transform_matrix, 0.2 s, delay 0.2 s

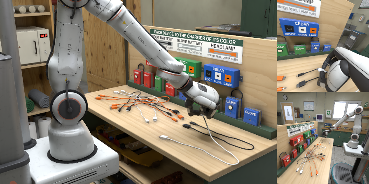R 580 -109 81, 25 30 -92, 80 -60 3, 1, tips 25 50 154, 26 79 157, 9 64 89, -14 61 79, -31 60 72. Base. Camera -333 -960 570, 55 78 -30, 81 -58 -2
matrix: 0.543 0.800 0.254 0.580 0.743 -0.599 0.297 -0.109 0.390 0.027 -0.921 0.081; gripper: 0.001; thumb: 0.025 0.050 0.154; index: 0.026 0.079 0.157; middle: 0.009 0.064 0.089; ring: -0.014 0.061 0.079; little: -0.031 0.060 0.072
base: 0.000 0.000 0.000

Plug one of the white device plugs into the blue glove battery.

matrix: 0.734 0.597 0.323 0.606 0.554 -0.802 0.224 -0.141 0.393 0.015 -0.920 0.078; gripper: 0.000; thumb: 0.028 0.073 0.143; index: 0.031 0.057 0.143; middle: 0.009 0.064 0.088; ring: -0.015 0.061 0.078
